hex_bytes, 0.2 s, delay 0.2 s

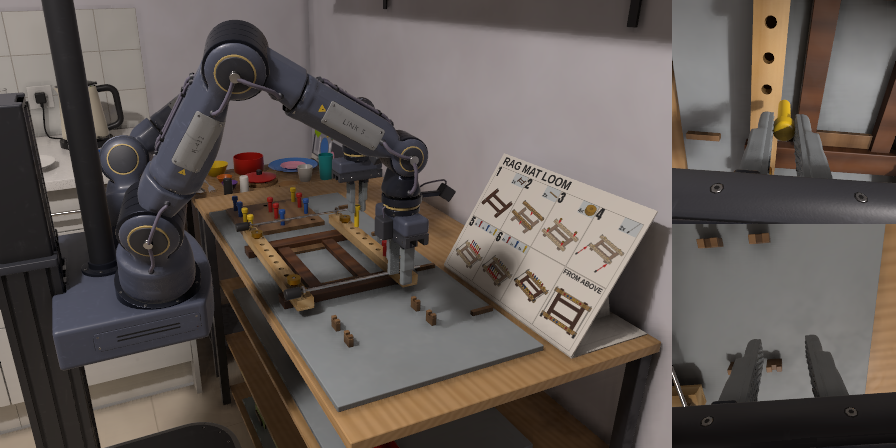R 109 492 964, 0 100 0, 41 0 -91, 35. L 44 502 1336, -1 100 0, -91 -1 -41, 17. Base. Camera 645, -1 38 93, 100 1 0

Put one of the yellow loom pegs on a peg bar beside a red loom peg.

800805802800800800AF79127C9865800800800E2A800800800
